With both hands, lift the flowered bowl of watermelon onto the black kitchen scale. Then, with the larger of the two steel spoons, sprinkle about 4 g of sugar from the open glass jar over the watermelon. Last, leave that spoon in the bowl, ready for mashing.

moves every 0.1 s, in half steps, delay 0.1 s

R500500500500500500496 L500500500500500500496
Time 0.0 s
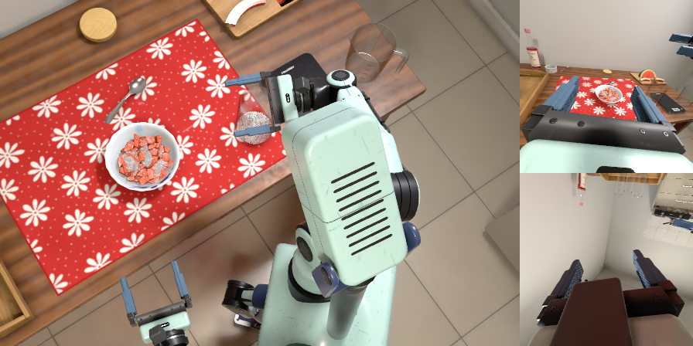C571 R505815389402507481520534408094e576781334 L467838310468507594595500532094e531785222

R496512501506498497500 L500508508497504505500
R492530500513496493488 L498522523490508514492
R482560501524494489500 L496544545481516530500
R474590503538490485491 L494568566472524544491
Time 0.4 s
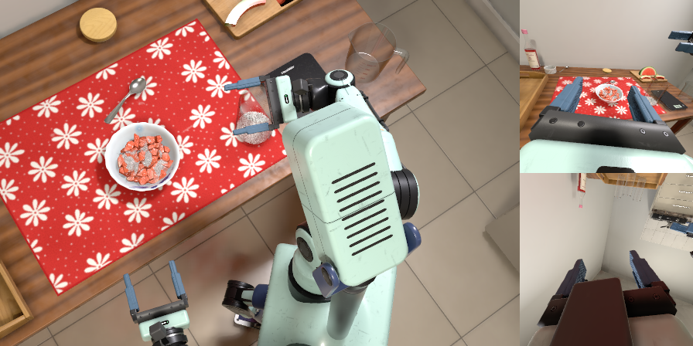C571 R505818389403510480522537410082e575781334 L466840312470508595595505530082e529785222

R468618502549486479500 L493586583464530556500
R462636503556484475490 L493598593459534563490
R460646503560484474500 L492602597456536567500
R460650505562484474490 L490606598456536567491
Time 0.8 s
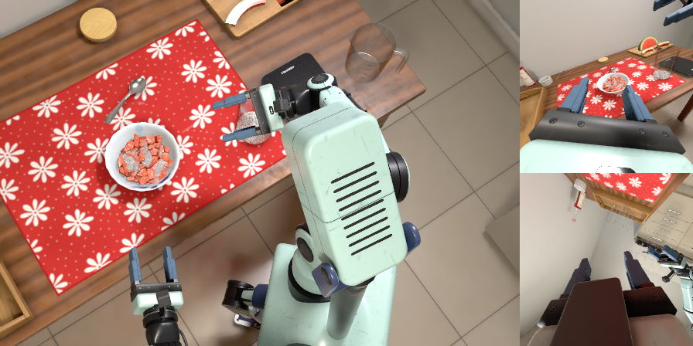C571 R499838390406527478534557425063e572780342 L465854326482521596591540508063e513788229

R462650505564482472500 L490606598454536568500
R463650507564482472491 L487606596456536567491
R463648509564484472500 L487604596454536570500
R461648511564484472492 L485606594456536569492
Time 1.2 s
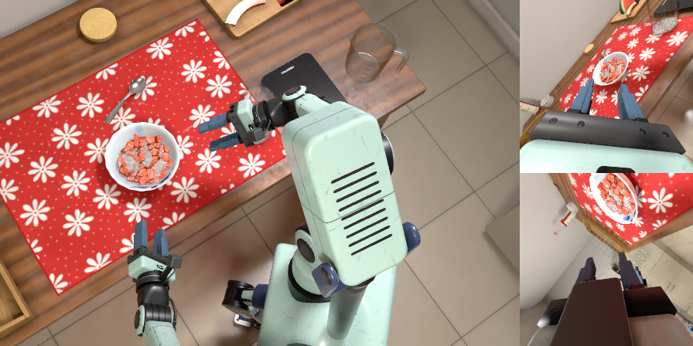C571 R492863391414548483551573454044e566782352 L463872342490540591567570476045e497794242

R463642511562484474500 L485602592456536567500
R465632509558486475497 L484598586457534563496
R473610507549488479500 L485582574463528554500
R481584506536492483500 L488564557472522544500
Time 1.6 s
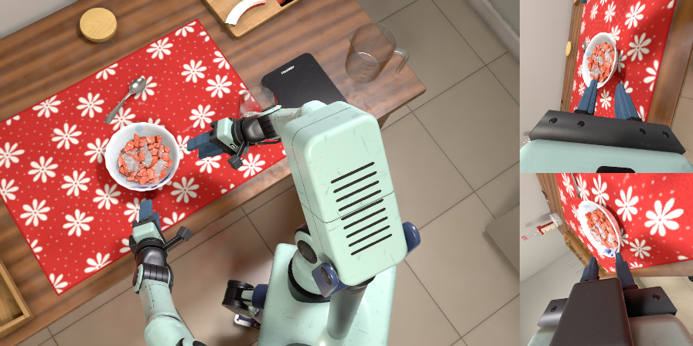C571 R486884393422563493563576483033e557785363 L461888356490556582534580450033e489802260

R489552504522494490500 L493540536481514528500
hold
R498508500506500497500
R500500500 L498500500
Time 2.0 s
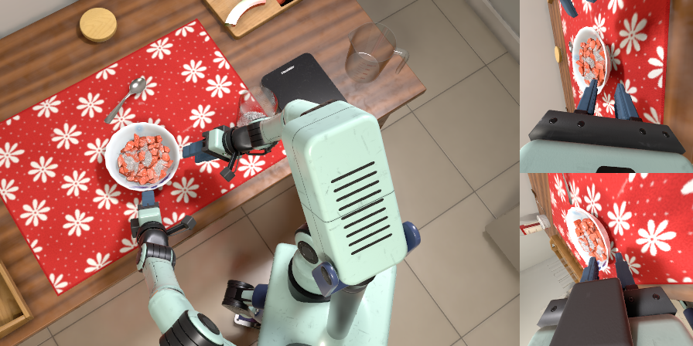C571 R484896393428569501569572498033e551788369 L460896364487565575512576437033e490805272

hold
hold
R488514502 L497512515
R474528505 L493524530
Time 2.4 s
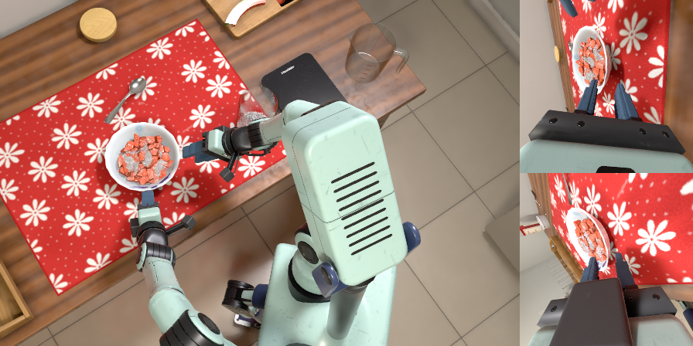C571 R484896393428570502570572498033e551788368 L460896364486565575512576436033e490805272

R458542506 L492538546
R452546507 L489542551
R456542502 L491540549
R464536501 L491534540
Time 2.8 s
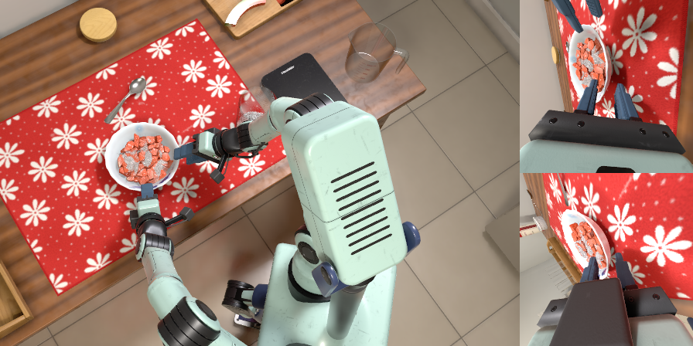C571 R477902394428570502570572498033e544792374 L458902371487565575512576436033e488810279

R476522500 L495522525
hold
hold
hold
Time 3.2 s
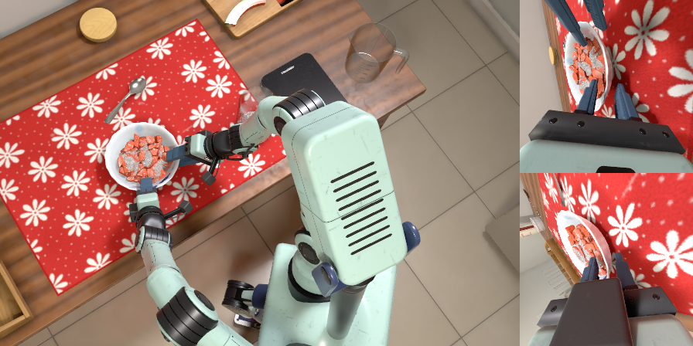C571 R473906394428570502570572498033e539796377 L457906376486565575512576436033e487814284

hold
R500500500500500500467 L500500500500500500467
hold
hold
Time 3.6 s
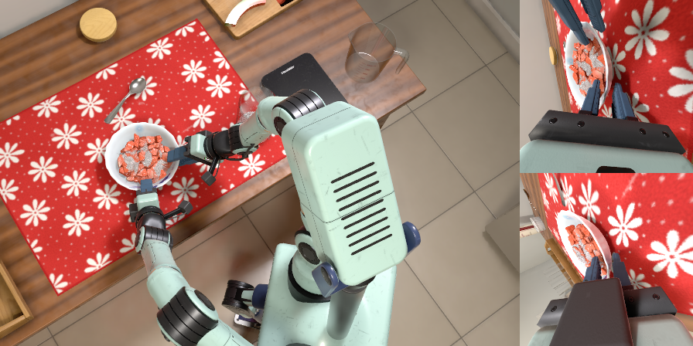C571 R473906394428570502570572498010e539796377 L457906375486565575512576436010e487814284

hold
hold
R500498500
hold
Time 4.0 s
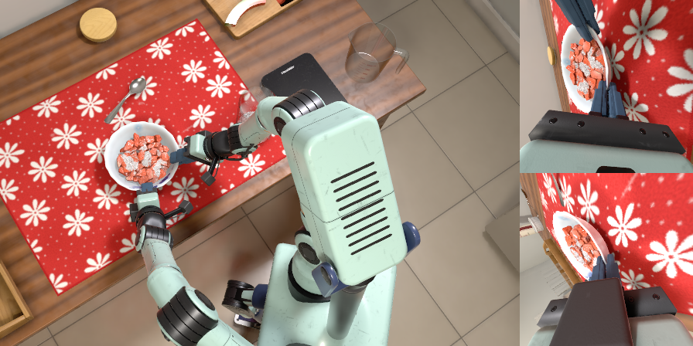C571 R473906394429571502571571499006e539796377 L458907375486566574512575435006e487814284

hold
hold
hold
L500494500
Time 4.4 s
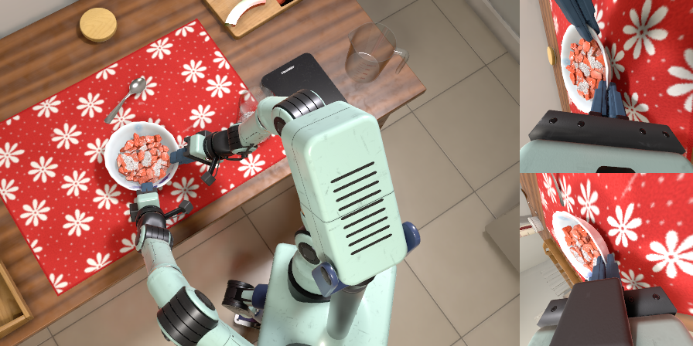C571 R473906394429571502571571499006e539796377 L458906375486566574511575435006e487814284

hold
hold
hold
hold
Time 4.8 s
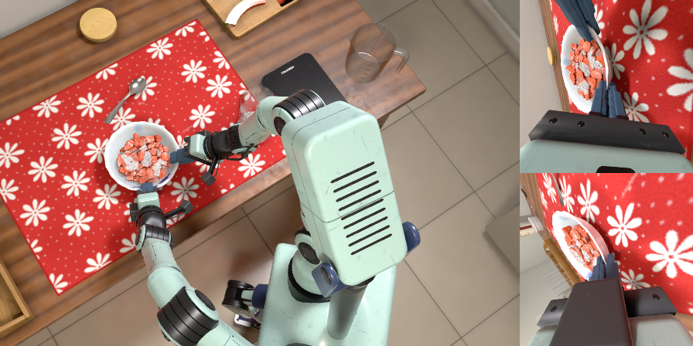C571 R473906394429571502571571499006e539796377 L458906375486566574511575435006e487814284

hold
hold
hold
R500482500 L498478502
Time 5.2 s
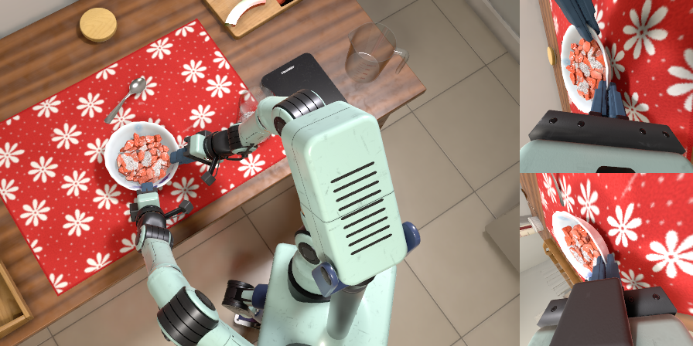C571 R473906394429571502571571499006e539796377 L458906375486566574511575435006e487814284

R503462504 L501460506
R510438512499502504500 L509436517506500499500
R521422523499504504500 L519418527506502499500
R531406537499506504500 L528402542504504499500e453520436
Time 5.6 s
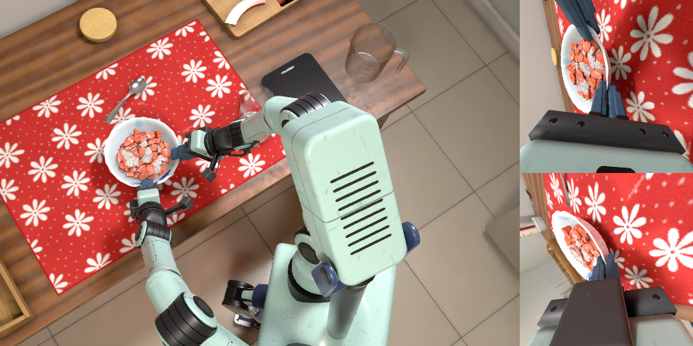C571 R474900396429571502571571499006e543793374 L458900377486566574511575435006e487813281

R535392546499508504500 L532388551504506499500
R538384550499508504500 L535378555506506497500
R543380553499508504500 L537374558507508497500
R551384554499510504500e551474434 L546378561507508497500
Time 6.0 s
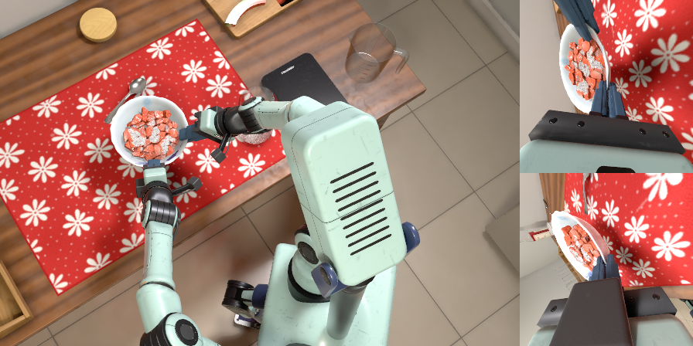C571 R480882403429570504570571496006e554786365 L464883385488566574508575434006e480816272

R557388554499510504500 L552384559506508497500
R571402554500512502500 L564398559506508497500
R585416551500512502500 L578412559506510497500
R603438548500516502500 L594436558506512497500
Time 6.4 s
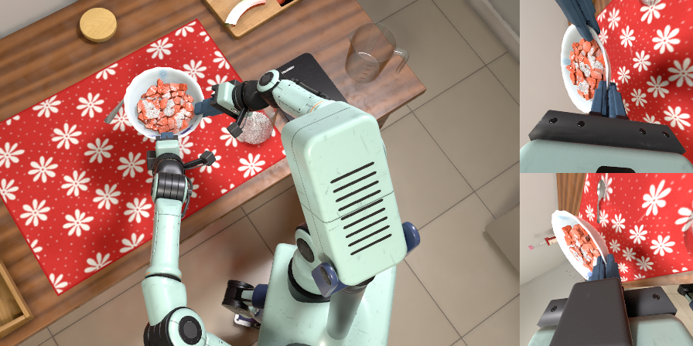C571 R491864412429570508570571492006e562782354 L473864395493566575505575434006e482816276

R614458544501516504500 L606454553504512497500
R622476540501516504500 L613474550504512497500
R625488536501516504500 L616486545504512497500
R626496533501516504500 L618492545506514497500e539490544
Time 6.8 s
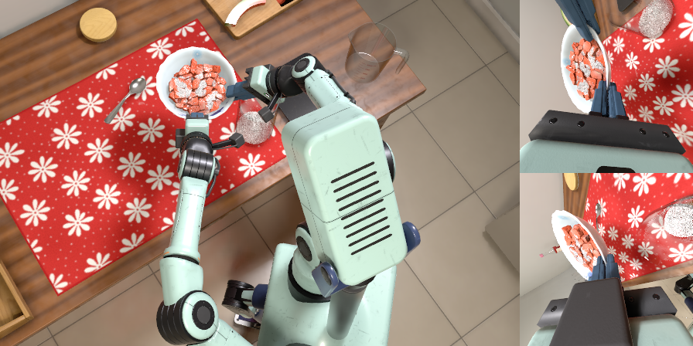C571 R510858419430570514569571487006e566781347 L491857404499566575499575434006e487814284

R626500533500518502500 L618496543506514497500
R626500533500518502500 L618496543505514495500
R626500533500516502500 L620496543503512495500
R626500533501516504500 L620496545503514495500
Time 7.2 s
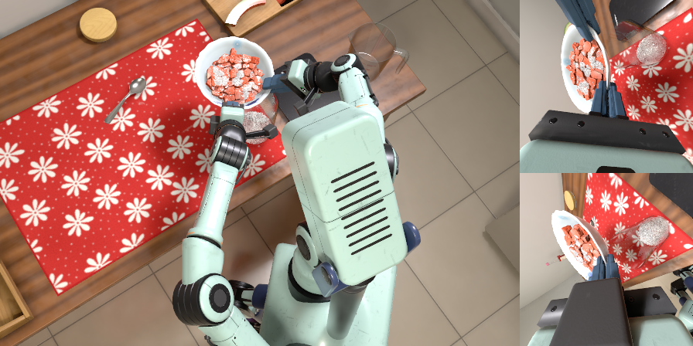C571 R531857425432570520567571480006e567781347 L511857411506566575493575435006e494813292

R626500533501516504500 L620496545504514497500
R626498533501518504500 L618496545504514497500
R626498533500518502500 L618496545504512497500
R626500533500518502500 L618496545503514495500
